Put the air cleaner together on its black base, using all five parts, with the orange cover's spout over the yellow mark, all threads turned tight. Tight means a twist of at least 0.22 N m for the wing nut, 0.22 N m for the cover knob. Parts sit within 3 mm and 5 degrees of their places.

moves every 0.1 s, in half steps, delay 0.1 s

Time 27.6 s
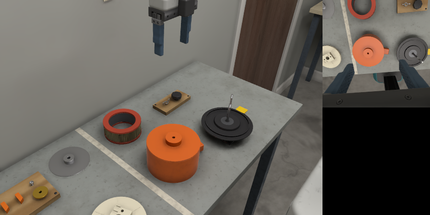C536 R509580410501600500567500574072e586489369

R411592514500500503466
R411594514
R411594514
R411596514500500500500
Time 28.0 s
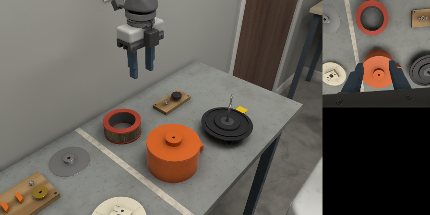C536 R491600413500600500567500574038e567501377

R415598515
R419600513
R429600513
R440596511
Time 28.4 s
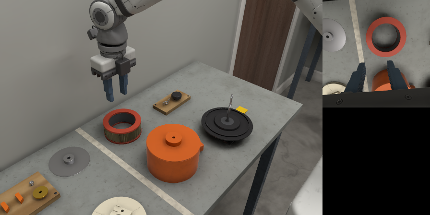C536 R474620415501600500567500574038e549519382

R462580507
R483556503
R496528499
R500508500
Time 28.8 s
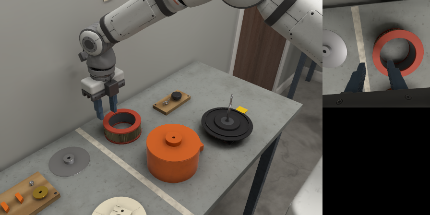C536 R469633416500600500567500574038e543528384

hold
hold
hold
hold
R503518500
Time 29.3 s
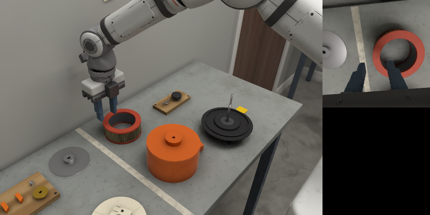C536 R469633416500600500567500574038e543528384

R504540498
R505556496
R501556498
R501548498
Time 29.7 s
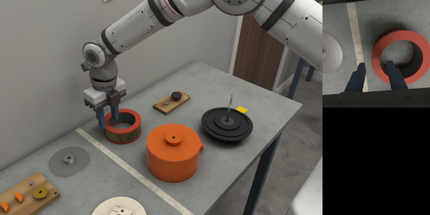C536 R470643416500600500567500574038e541533385

R500536500
R500518500
hold
R500498500
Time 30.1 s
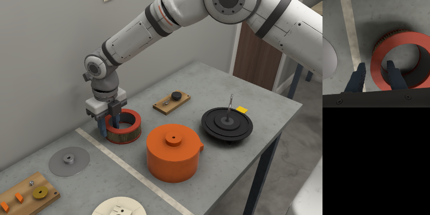C536 R470648416500600500567500574038e539535386

R501498498500500500476
hold
R500500500
hold
hold
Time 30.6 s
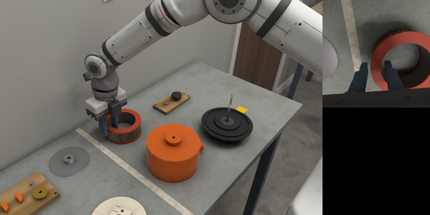C536 R470648416500600500567500574021e539535386

hold
hold
hold
R503476500
R510450500
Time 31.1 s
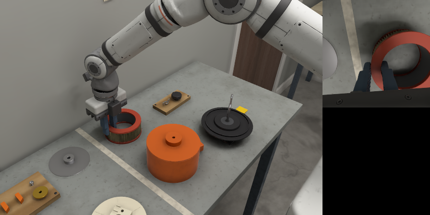C536 R470647416500600500567500574018e540535386

R532422501
R559410501
R583410501
R600420502
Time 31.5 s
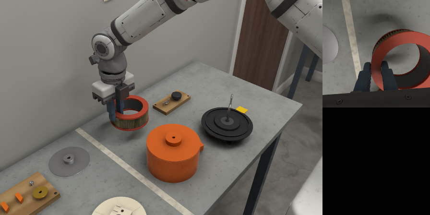C536 R483628416499600500567501574018e550519384

R610432501
R616440501
R619444500
R619446500
